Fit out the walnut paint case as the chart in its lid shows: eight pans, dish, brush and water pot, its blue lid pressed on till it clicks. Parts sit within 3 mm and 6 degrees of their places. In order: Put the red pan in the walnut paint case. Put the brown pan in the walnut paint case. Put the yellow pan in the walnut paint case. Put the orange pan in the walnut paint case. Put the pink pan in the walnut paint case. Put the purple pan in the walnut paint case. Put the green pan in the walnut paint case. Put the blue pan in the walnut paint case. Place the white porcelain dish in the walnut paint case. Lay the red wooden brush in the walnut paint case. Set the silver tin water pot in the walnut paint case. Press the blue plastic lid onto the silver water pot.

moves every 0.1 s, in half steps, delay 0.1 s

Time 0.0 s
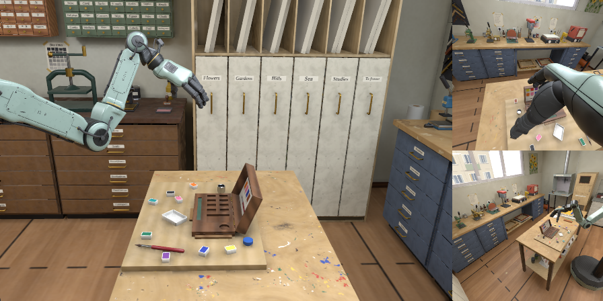C520 R466575592524587542587500450115t519487648i527625649m505626650r484626645e392594537

hold
Rm500498500
Ri497500500m500477498r500488501
Ri495500500m501448482r500451492
Ri493500499m502435455r502430465
Rm502453449r503439438
Rm502479464r504471444
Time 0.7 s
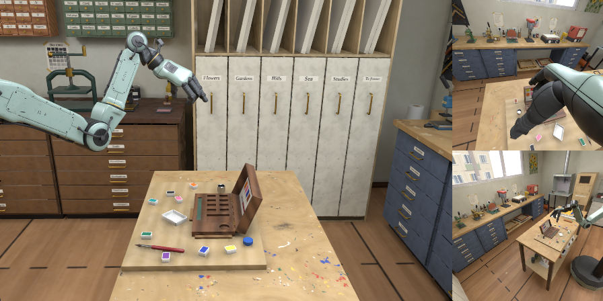C520 R466575592524587542587500450086t519487648i521622649m506563619r484564625e392594537

hold
Rm501498492
Ri500501500m500500494
R504500498t500503501i500497500
R507502496501502502500t500507501i500494500
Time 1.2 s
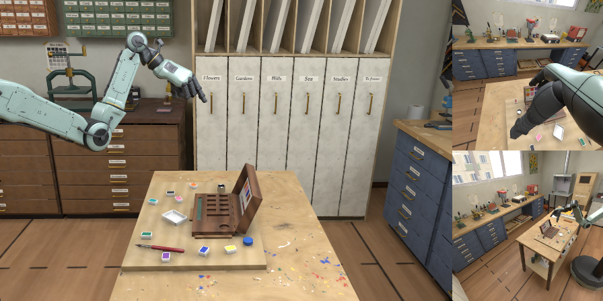C520 R466575592524587542587500450080t520487647i520621650m508552590r487548580e392594537

R523506493499504507500t500510501i500491500
R545512487499506512500t500511500i500490500
R565520479501510515500t500510500i500490500
R577530471501514520500t500511500i500489498
R581532465502516521500t500510500i500489492
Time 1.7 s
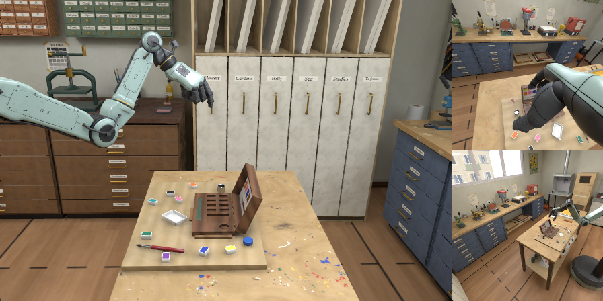C520 R477579588518590541583509445058t520502649i520606650m508553590r487548580e399590535

R579534461502516521500t500510496i501490487
R574536459504516522500t501511488i502491483
R572536456506516521500t501510484i502491488
R570536452506518521500t502508484i501495494
R566538448508518521500t501508490i500496498
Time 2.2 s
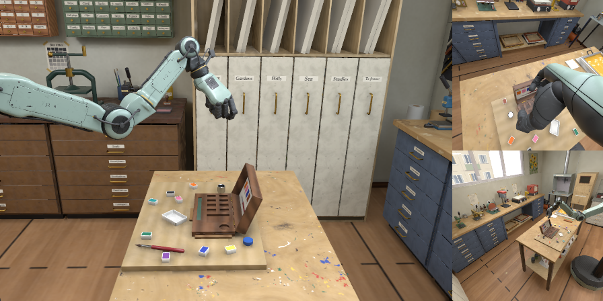C520 R498589577504591542569528433032t521520636i522588631m508553590r487548580e414580528

R560538446510518520500i500496500
R557536443511520522500i500497500
R553536440511520522500
R551536437512520519500t500501500
R547536432513522518500i500499500
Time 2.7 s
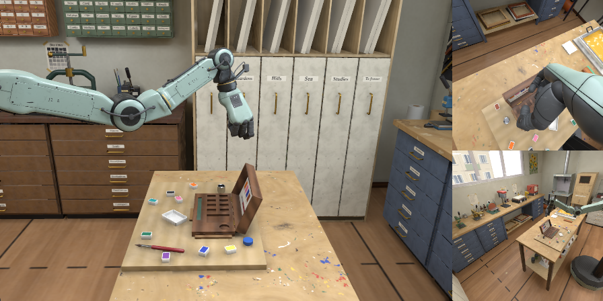C520 R513600562494586551548547426023t522526628i522584630m508553590r487548580e427570517

R542538428516522519500t500503500i500496499m500500498r500501498
R537538426518522518500t500501500i500500499m500499500r500500499
R534536425517522516500t500501500i500501500m500500501
R533536421517522516500m500500501r500500501
R529536419519524515500
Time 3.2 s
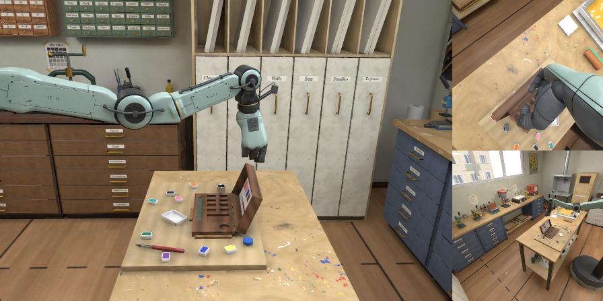C520 R524610542492575565523565428020t522528629i523584630m508552590r487548579e436564502

R523538415518524513500
R519536412518524513500
R515530421517522512500
R510520435515518508500
R506514457511512504500
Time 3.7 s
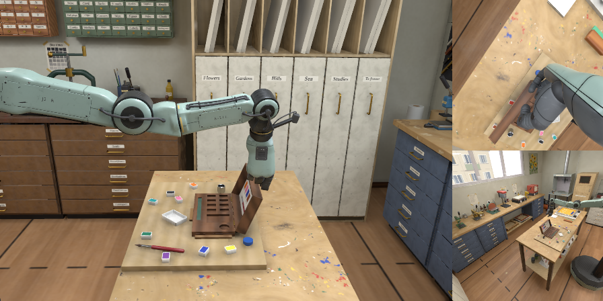C520 R530619520499562579498579438021t522528629i523584630m508552590r487549580e441561484

R503508479505506502500
R501504493
hold
hold
R500496496
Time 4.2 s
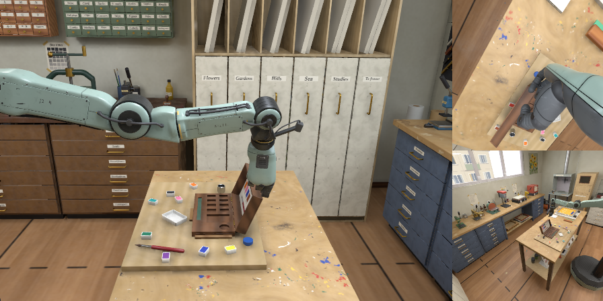C520 R530620516501558581495581442021t522528629i523584630m508552590r487549580e441563479

R502492490499502498500
R506480472496502496500
R509466451490504494500
R510452430487506491500
R509448415484506490500
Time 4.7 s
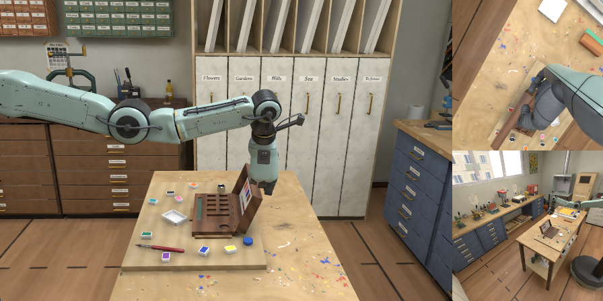C520 R532614507506563578496578437021t522528629i523584630m508552590r487549580e441565477

R507454410482508491500
R505462411481510489500
R501478412481510489500
R496490415479510490500
R491496419479510490500
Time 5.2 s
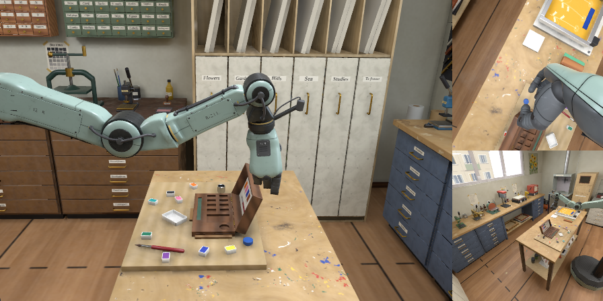C520 R534605480520575563498564424021t522528629i523584630m508552590r487549580e438573469

R486500422481510489500
R480502423481512489500
R477502427480512492500
R473502431480512492500
R469502433480514492500
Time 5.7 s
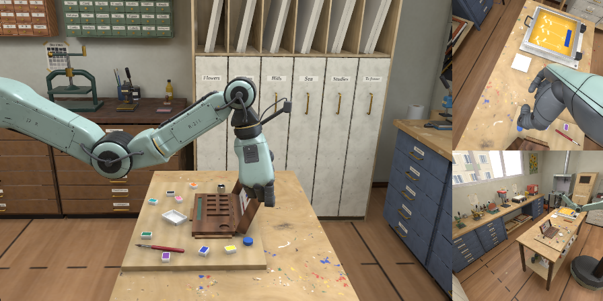C520 R529605460533582547495551414021t522528629i523584630m508552590r487549580e433583465

R464502435480514492500
R458502438479514493500
R453502441479514493500
R450502444480514492500
R445502447480516492500
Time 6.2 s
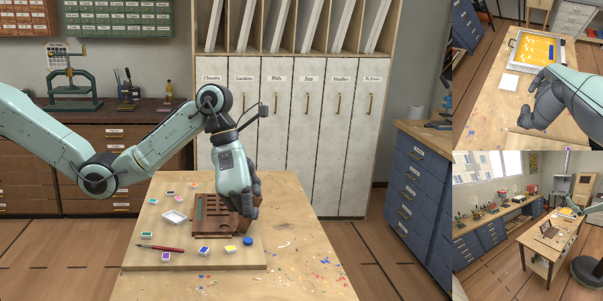C520 R518605441545586526486535407021t522528629i523584630m508552590r487549580e425596463

R439502450480516492500
R437502453479516495500
R433504455479516495500
R428504458481518494500
R422502460481518494500
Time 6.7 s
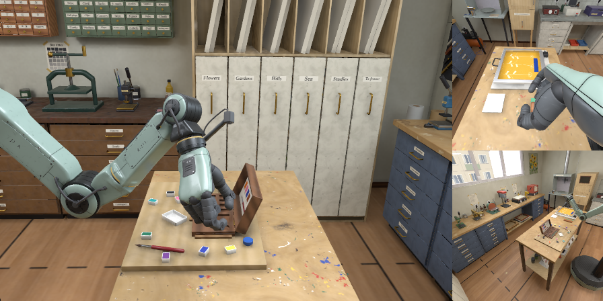C520 R500605427553585503474519405021t522528629i523584630m508552590r487549580e413610462

R417504463479518495500
R414508467481518494500
R412514470482518495500
R413522474482518495500
R428526480485516496500
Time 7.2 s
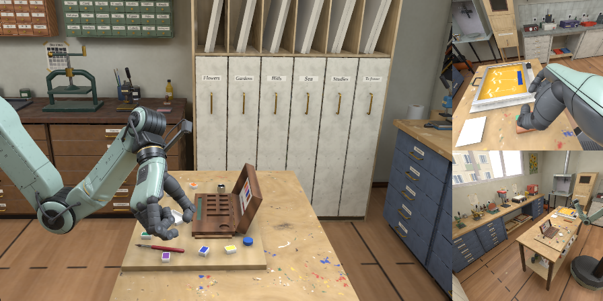C520 R477607416557579479459505409021t522528629i523584630m508552590r487549580e396622464

R446524486490512498500
R470516493495508498500
R487510497
hold
hold
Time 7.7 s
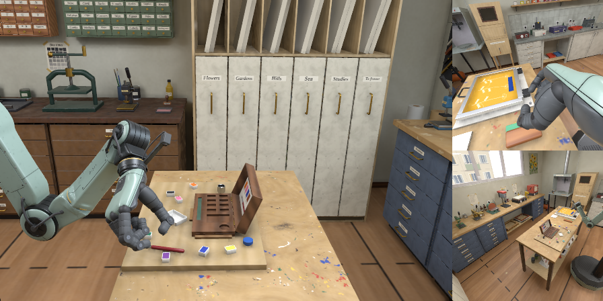C520 R466611413557576470452501412021t522528629i523584630m508552590r487549580e383629466

hold
R500500500498500501500
hold
hold
hold
B500500502
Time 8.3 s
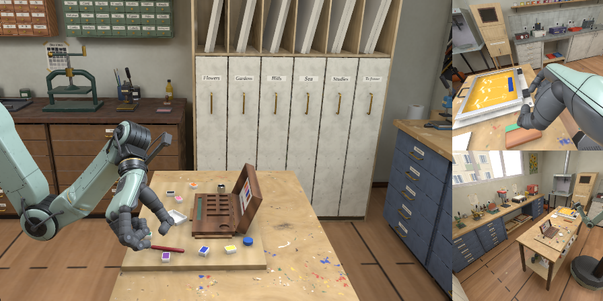C520 R466611413556576469452500412021t522528629i523584630m508552590r487549580e383629466

B500500506
B500500511
B500500515
B500500519
B500500523
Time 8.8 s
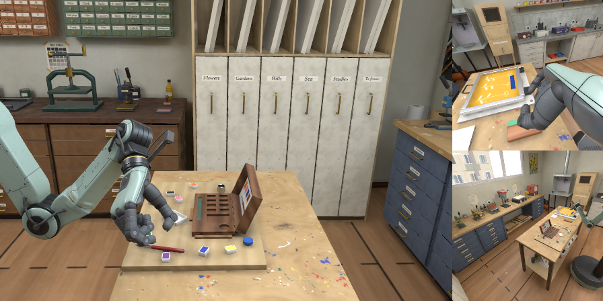C520 R468611419558576471455500411021t522528629i523584630m508552590r487549580e383629468

B500500527
B500500531
B500500534
R501500502 B500500538
B500500542
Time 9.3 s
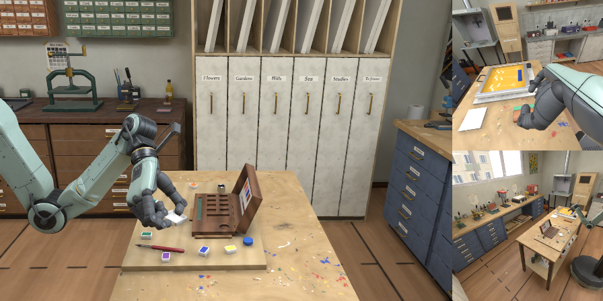C520 R474611436561576478466500406021t522528629i523584630m508552590r487549580e383629474

B500500545
B500500548
B500500551
B500500554
B500500556
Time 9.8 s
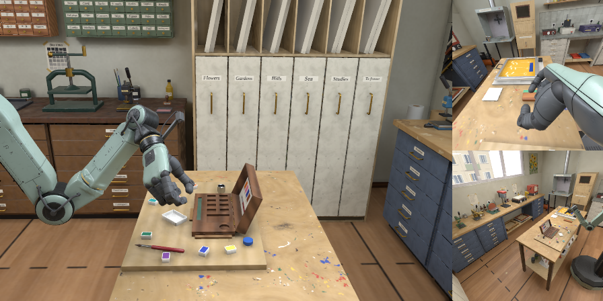C520 R478611464564576490484500401021t522528629i523584630m508552590r487549580e382629485

B500500559
B500500562
R499498503 B500500563
B500500565
R500500500 B500500566
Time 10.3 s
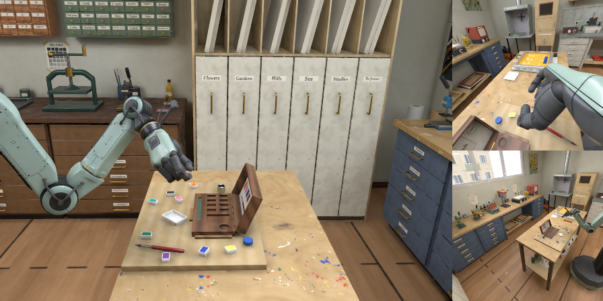C520 R476611501564577505508500400021t522528629i523584630m508552590r487549580e378629498

B500500567
B500500568
B500500569
B500500570
B500500570
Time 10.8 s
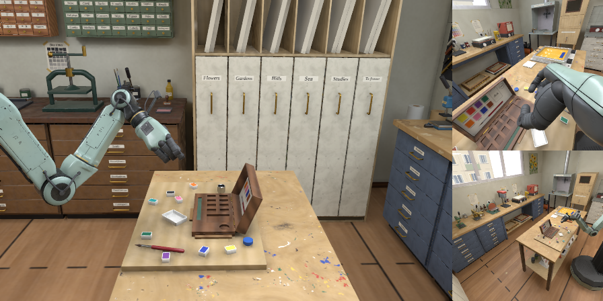C520 R463611540561577521534500406021t522528629i523584630m508552590r487549580e369629511

B500500570
B500500570
B500500569
B500500568
B500500568
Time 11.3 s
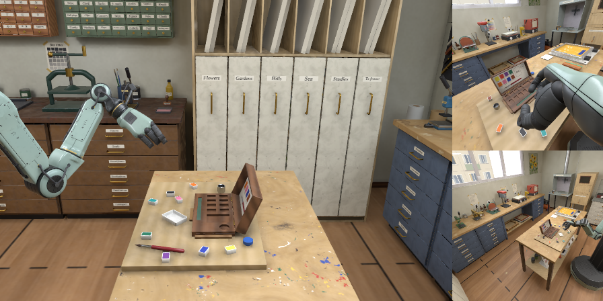C520 R440611575553577537558500418021t522528629i523584630m508552590r487549580e357629522

B500500567
B500500564
B500500562
B500500561
B500500559
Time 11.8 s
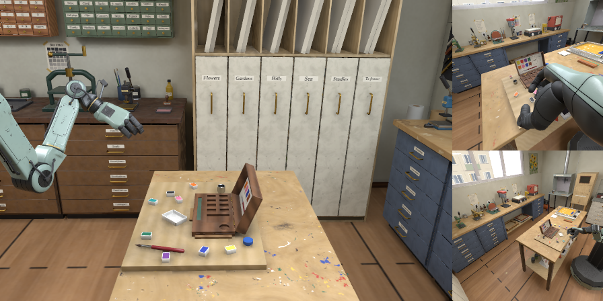C520 R410611600542577549576500435021t522528629i523584630m508552590r487549580e344629529

B500500556
B500500553
B500500550
B500500548
B500500545
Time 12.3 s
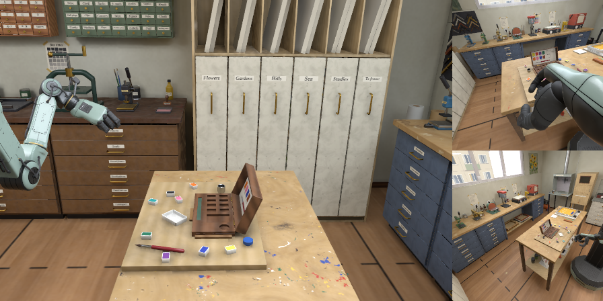C520 R382611616531576557588500453021t522528629i523584630m508552590r487549580e331629532

B500500541
R502500499 B500500537
B500500534
B500500530
B500500526
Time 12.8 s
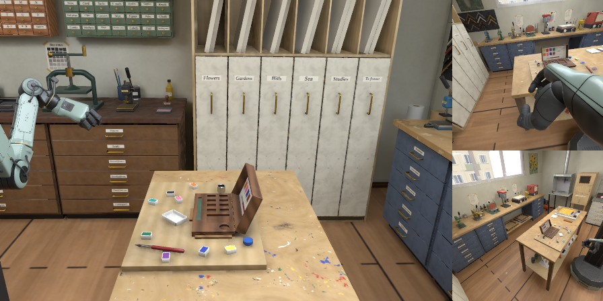C520 R360611623522576561594500466021t522528629i523584630m508552590r487549580e322629532

B500500522
B500500518
R502500499 B500500514
B500500509
B500500505
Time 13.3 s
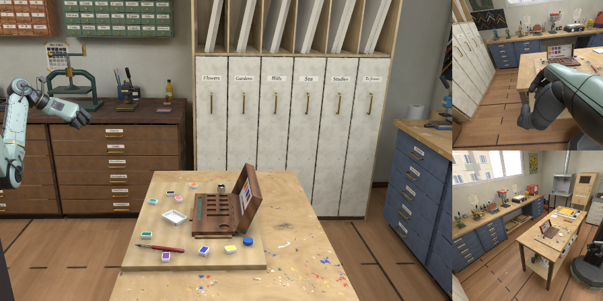C520 R349611625518576562596500473021t522528629i523584630m508552590r487549580e317629532

B501500502
B504500500
B509500500
B515500500
B520500500
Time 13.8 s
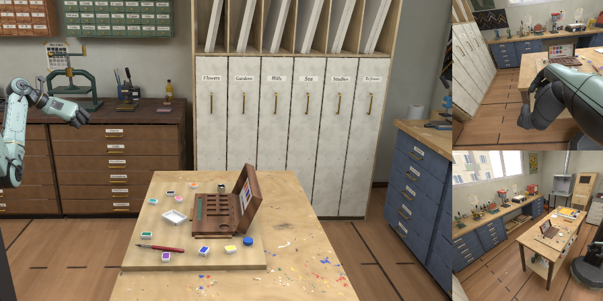C520 R348611627517576562597500474021t522528629i523584630m508552590r487549580e317629533

B525500500
B530500500
B535500500
B539500500
B543500500
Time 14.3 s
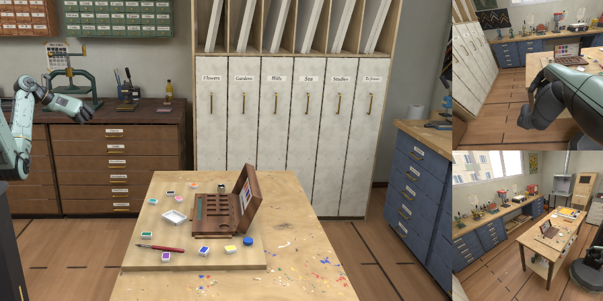C520 R347611644517576562597500474021t522528629i523584630m508552590r487549580e315629548

B547500500
B551500500
R501500502 B554500501
B557500501
B559500501
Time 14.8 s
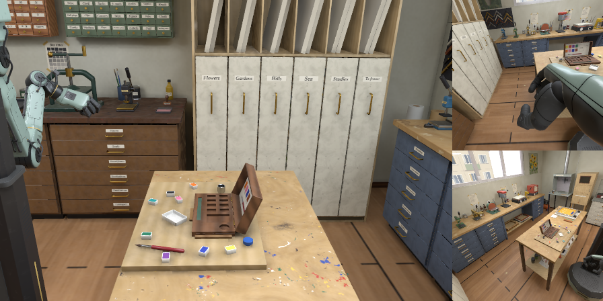C520 R344611672517576562597500474021t522528629i523584630m508552590r487549580e313629575

B561500501
B563500501
B564500500
B564500500
B564500501
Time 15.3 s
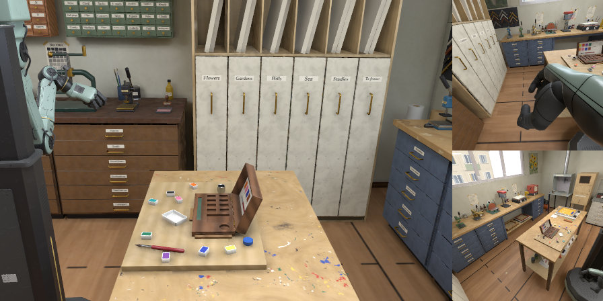C520 R341611707517576562597500474021t522528629i523584630m508552590r487549580e310629610

B564500501
B564500500
B562500500
B560500501
B558500501
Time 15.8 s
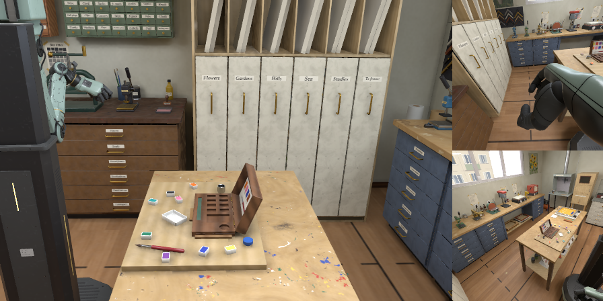C520 R338611742517577562597500474021t522528629i523584630m508552590r487549580e307629645

B556500501
B554500500
B550500500
B546500501
B542500501
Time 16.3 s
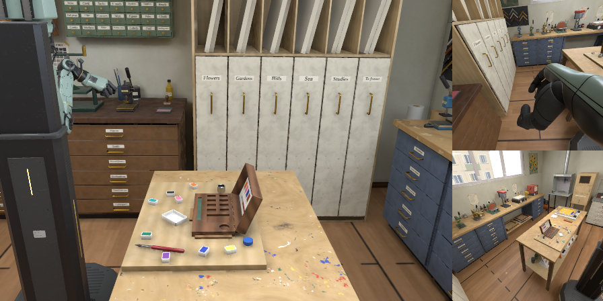C520 R335611772517577562597500475021t522528629i523584630m508552590r487549580e304629676

B538500500
B534500500
B529500500
B524500500
B519500500
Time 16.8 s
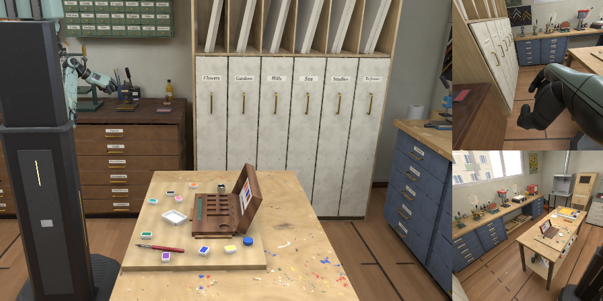C520 R333611791517577562597500475021t522528629i523584630m508552590r487549580e302629696

B514500500
B508500500
hold
B502500497
B505500493
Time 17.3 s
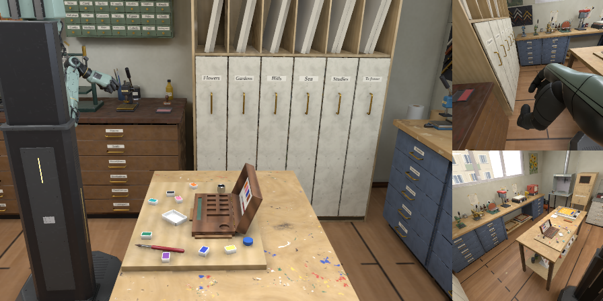C520 R332611796517577562597500475021t522528629i523584630m508552590r487549580e301629702

B509500488
B512500483
B515500478
B519500474
B523499469
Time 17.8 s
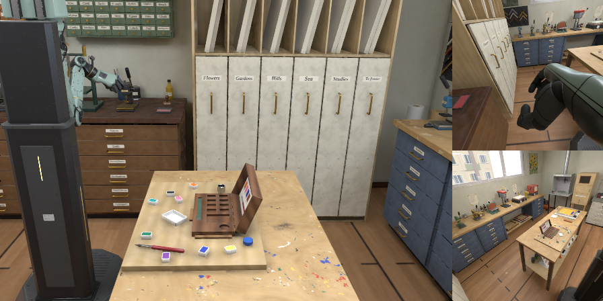C520 R341611801520576561595500469021t522528629i523584630m508552590r487549580e304629708

R503500501 B525499465
B528499462
B531499458
B534498454
B537498450
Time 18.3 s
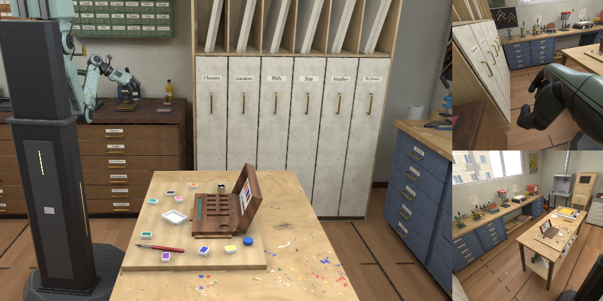C520 R364611809529576557589500455021t522528629i523584630m508552590r487549580e313629723

B539498449
B541498445
B543498442
R502500499 B545497439
B546497437
